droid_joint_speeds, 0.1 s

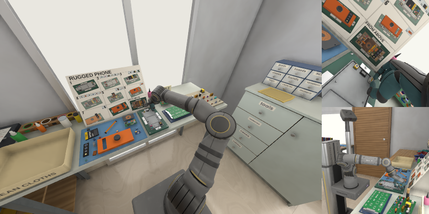R joints 75 48 90 99 -68 52 33, 549 -84 871, 0 0 -100, 100 -8 0, 2, tips 15 27 91, 15 48 92, 5 36 57. Torso joints 368. Base. Camera 16 119 1351, 69 -35 -63, -46 -89 0

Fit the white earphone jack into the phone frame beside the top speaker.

[0.00, 0.00, 0.00, 0.00, 0.00, 0.00, 0.00, 1.00, 0.000, 0.000, 0.000, 0.000, 0.000, 0.000, 0.000, 0.000, 0.000, 0.000, 0.000, 0.000, 0.00]
